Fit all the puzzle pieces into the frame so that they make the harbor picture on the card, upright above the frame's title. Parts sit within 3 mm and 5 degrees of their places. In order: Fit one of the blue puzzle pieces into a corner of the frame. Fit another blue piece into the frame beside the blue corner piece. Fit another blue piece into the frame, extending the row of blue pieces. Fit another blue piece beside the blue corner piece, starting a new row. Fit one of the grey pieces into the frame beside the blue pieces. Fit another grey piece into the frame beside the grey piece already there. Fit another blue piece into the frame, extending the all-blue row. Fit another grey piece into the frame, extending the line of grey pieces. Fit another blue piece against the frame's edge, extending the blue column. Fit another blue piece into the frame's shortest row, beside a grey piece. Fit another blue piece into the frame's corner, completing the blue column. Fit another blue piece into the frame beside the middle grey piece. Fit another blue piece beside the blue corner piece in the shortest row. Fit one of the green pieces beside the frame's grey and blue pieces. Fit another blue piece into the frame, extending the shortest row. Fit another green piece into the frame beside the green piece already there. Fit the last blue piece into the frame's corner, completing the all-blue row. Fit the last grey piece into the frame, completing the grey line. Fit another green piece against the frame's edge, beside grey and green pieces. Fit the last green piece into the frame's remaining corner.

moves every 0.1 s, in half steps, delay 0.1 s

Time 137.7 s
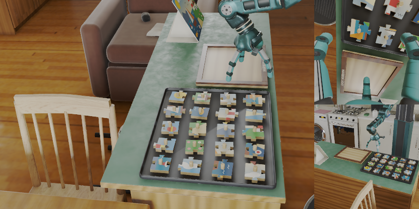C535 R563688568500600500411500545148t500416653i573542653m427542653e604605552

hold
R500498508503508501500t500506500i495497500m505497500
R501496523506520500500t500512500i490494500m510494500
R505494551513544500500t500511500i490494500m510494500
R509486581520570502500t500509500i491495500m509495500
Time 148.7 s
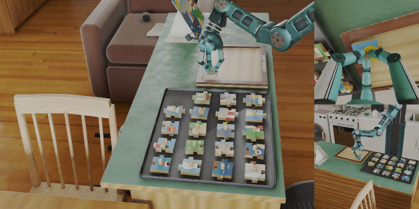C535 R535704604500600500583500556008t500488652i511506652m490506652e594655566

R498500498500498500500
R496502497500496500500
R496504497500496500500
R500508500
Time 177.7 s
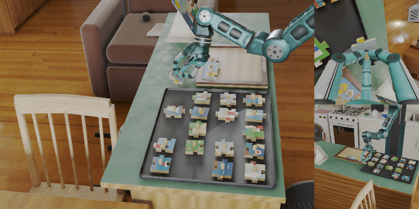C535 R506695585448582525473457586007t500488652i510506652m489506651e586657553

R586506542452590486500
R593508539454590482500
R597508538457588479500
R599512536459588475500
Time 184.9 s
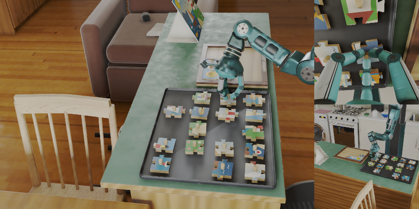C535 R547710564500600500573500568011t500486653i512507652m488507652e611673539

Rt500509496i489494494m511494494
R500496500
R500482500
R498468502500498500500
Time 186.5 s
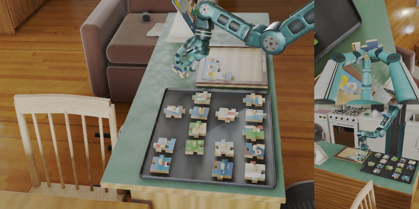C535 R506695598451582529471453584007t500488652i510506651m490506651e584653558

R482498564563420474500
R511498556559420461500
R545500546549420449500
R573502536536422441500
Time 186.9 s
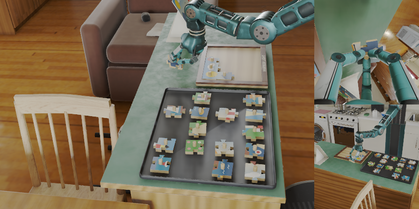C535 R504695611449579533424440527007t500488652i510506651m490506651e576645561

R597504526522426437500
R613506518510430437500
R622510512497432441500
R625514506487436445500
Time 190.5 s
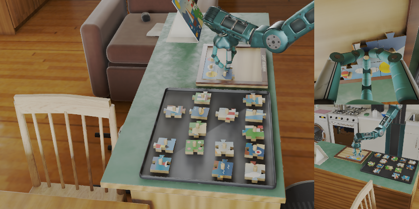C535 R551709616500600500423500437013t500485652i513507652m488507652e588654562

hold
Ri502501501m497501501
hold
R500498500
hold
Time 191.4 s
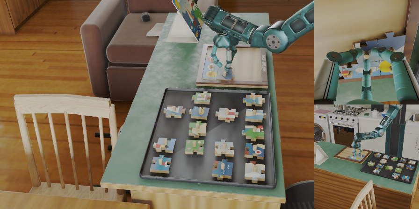C535 R551708616500600500423500437022t500481652i517510653m483510653e588654562

R493470491500496500500
R480470474500490500500
R455480438500478502500
R434492404502466502500
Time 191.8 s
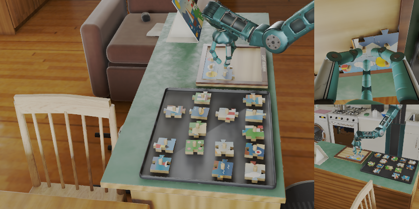C535 R549702613500600500425500434022t500481652i517510653m483510653e587654561

R426500381502458502500
R428502369500454502500
R437502362500452502500
R448502358500452502500
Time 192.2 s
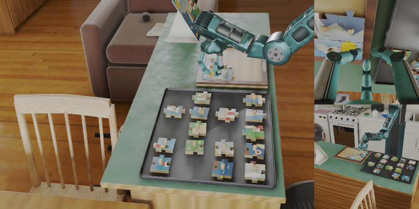C535 R534701590498600501447500415022t500481652i517510653m483510653e584658547

R460500356498452502500
R469500351498452500500
R479500351498450500500
R490500350500450500500
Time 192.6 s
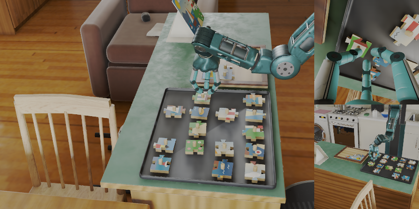C535 R525701559498600500480500402022t500481652i517510653m483510653e585663532

R502500350500450500500
R510498350498448498500
R522498352498448498500
R531498359500450498500
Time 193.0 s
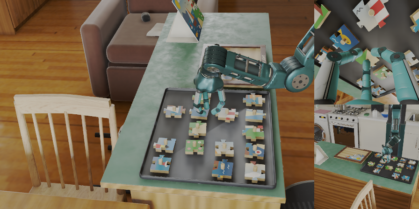C535 R525701527499600500518500402022t500481652i517510653m483510653e590666518

R536500374500454498500
R535500398498460498500
R525508435498474500500
R513514468498488500500
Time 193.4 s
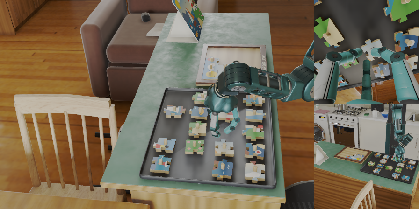C535 R532701500500600501550501413022t500481652i517510653m483510653e597668509

R504516488498496500500
R500514498
R500508500500500500500
hold
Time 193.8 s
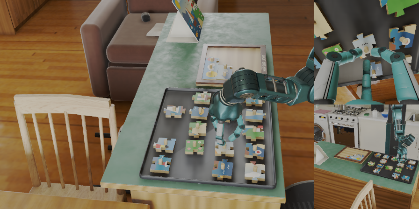C535 R534704495500600500555500416022t500481652i517510653m483510653e599669508

hold
R500514502
R498526502t500502500i498499500m502499500
R500530502t500502499i496497498m504498498
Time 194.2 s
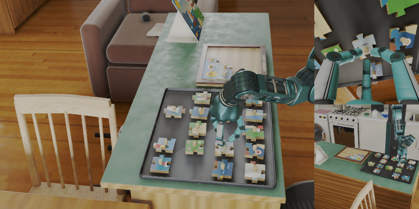C535 R534705495500600500555500416022t500481652i517510653m483510653e600669508

R500524500t500501500i498499500m502499500
R500514500t500504500i496498500m504498500
Rt500503501
Rt500504500i496498500m504498500
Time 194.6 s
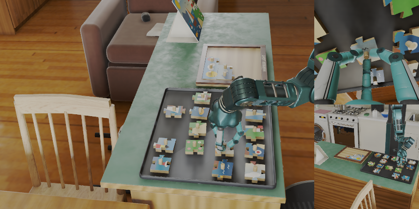C535 R534710495500600500554500416016t500483652i514508652m486508652e601669509

Rt500502500i499499500m501499500
Rt500503499i495497498m504497498
Rt500505497i492495495m508496495
Rm507496496
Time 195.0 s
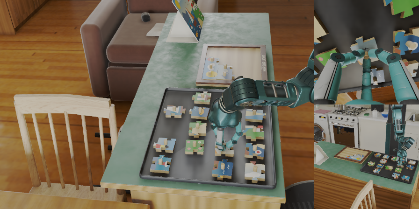C535 R534710495500600500554500416009t500486652i511506652m489506652e601669509

R500498500t500506497m507496496
R500484500m507496497
R500470500i493496497
R495456505500504502500
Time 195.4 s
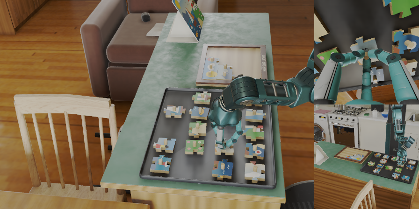C535 R533708495500600500555500416008t500487651i510506652m490506652e600669509

R489450516497514506500i492495496
R471458544494536515500m508495496
R452472573492560527500
R438482593489574533500t500507497i491495495m509495495
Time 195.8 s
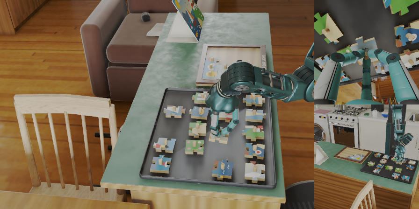C535 R529699502491600498538501408007t500487652i510506652m490506652e597668509

R433486601484580536500i490494494m509494494
R435490601482582538500
R437494601480582537500t500508497m509494495
R441494604476582537500
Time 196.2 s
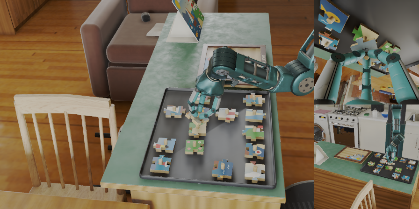C535 R514697523464593499481491402007t500487652i510506652m490506651e592667516

R443494604472582536500
R449494603468584535500
R455496604464584535500
R463498605460582532500
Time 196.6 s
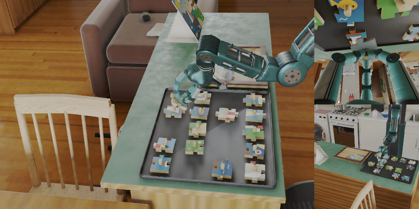C535 R502695545443582508435461435007t500488652i510506652m490506652e586664525

R473500607456582531500
R485498607453584529500
R495496607449584526500
R508498603448582522500
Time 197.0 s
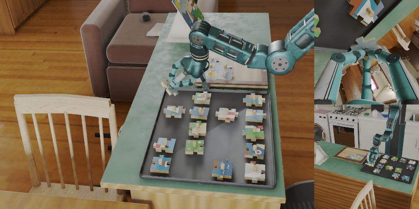C535 R497695568435573521425434498007t500488652i510506652m490506652e582660537

R522500601446582520500
R537500595445584513500
R548500591444584509500
R561500587444582505500
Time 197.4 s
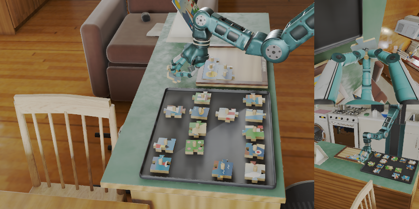C535 R502695590442576530453439564007t500488652i510506652m490506652e583657550

R570500584447582502500
R576502579450584498500
R583506574450584494500
R590506569453584488500
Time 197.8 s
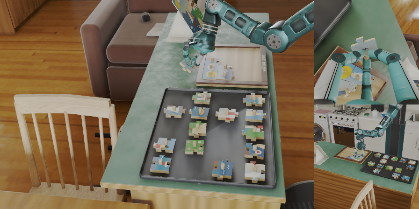C535 R518696607460587529505471595007t500488652i510506652m490506652e588654562

R594506568456584485500
R597508566458584483500
R597510564462584482500
R588512555467574480500
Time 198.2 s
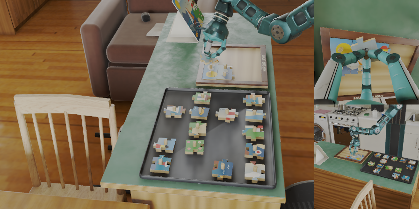C535 R539698622485598515560497580007t500488652i510506652m490506652e595652573

R574514544472562483500
R550516530484542487500t500508496i491494495m509494495
R528520517491522492500
R509518506496508497500
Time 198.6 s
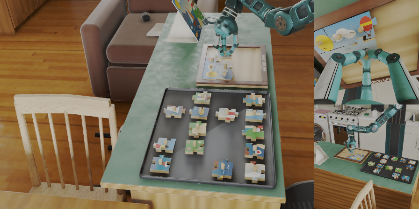C535 R553701629499600501586500551007t500488652i510506652m490506652e601648580

R502516500
R500510498
hold
hold
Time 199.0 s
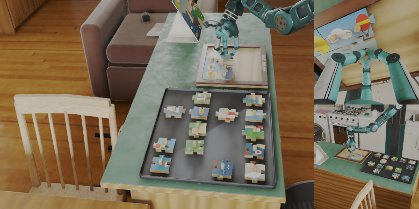C535 R554704630500600500587501549007t500488652i510506652m490506652e601648581

hold
R500502500
R500504500500498500500
R500506500
R500508500500498500500
R500512500
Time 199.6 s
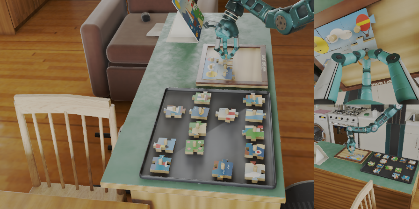C535 R554705630500600500587500550007t500488652i510506652m490506652e601648581

R500512500
R500510500i491494495m509493495
R500510500i491494495m509493495
R500512500i491494495m509493495
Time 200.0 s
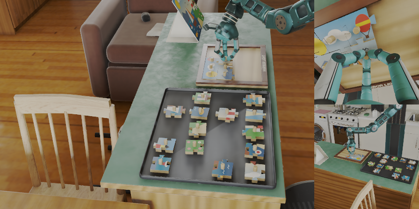C535 R554707630500600500586500550007t500488652i510506652m490506652e601648581

R500508500t500508495i491494495m509493494
Ri491494495m509493494
Ri491494495m509493495
Ri491494495m508494495
Rt500507497i492495496m507495496
